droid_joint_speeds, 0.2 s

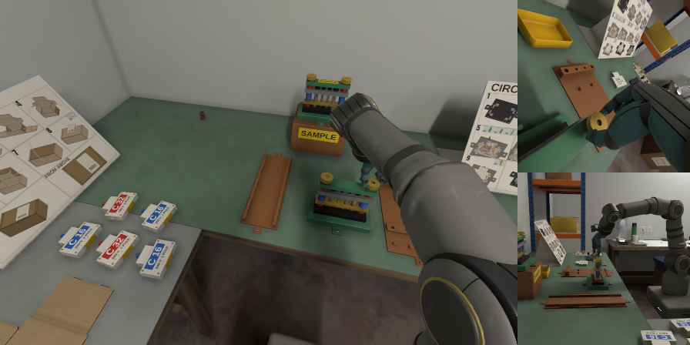R joints -13 6 4 94 -38 79 94, 468 12 937, 1 1 -100, 34 -94 -1, 13, tips 13 21 105, 13 57 105, 6 38 53. Torso joints 369. Base. Camera 20 178 1346, 71 17 -69, 23 -97 0

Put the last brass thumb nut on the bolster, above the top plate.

[-0.08, 0.78, -0.15, -1.01, 0.30, 1.18, 1.31, 0.99, 0.000, 0.000, 0.000, 0.000, 0.000, 0.000, 0.000, 0.000, 0.000, 0.000, 0.000, 0.000, 0.00]
